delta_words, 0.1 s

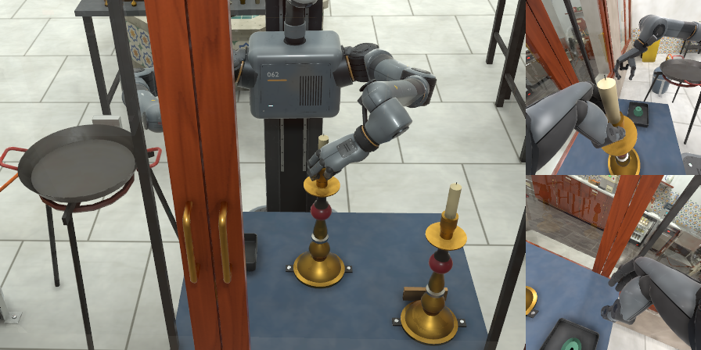R -163 1049 1239, 25 97 -4, -10 -1 -99, 40, tips 17 18 124, 26 75 125, 6 75 125, -13 41 67. L 119 963 1256, -24 88 41, 87 1 50, 28, tips 19 -24 123, 25 -68 124, 6 -68 124, -14 -43 56. Base. Camera 1314, -2 61 79, 100 3 0

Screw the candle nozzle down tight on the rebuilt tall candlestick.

R left 1 tipaway 0t500499500i500501500m500501500r500500499 L left 2 up 2 away 1 ccw 1 close 13t500501500i500499500m500499500r500500500 B500500500
